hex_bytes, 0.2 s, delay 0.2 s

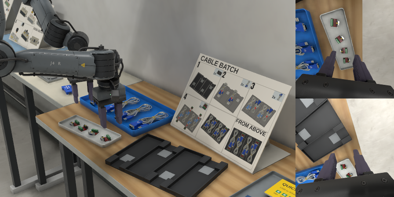R -137 644 1229, 0 100 0, -88 0 -48, 44. L -253 642 1415, -1 100 0, -93 -1 -36, 44. Base. Camera 1645, -1 42 91, 100 3 0

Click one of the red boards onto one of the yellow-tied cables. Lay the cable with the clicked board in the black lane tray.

80080080080080080088E8008008008008008008708B371A994
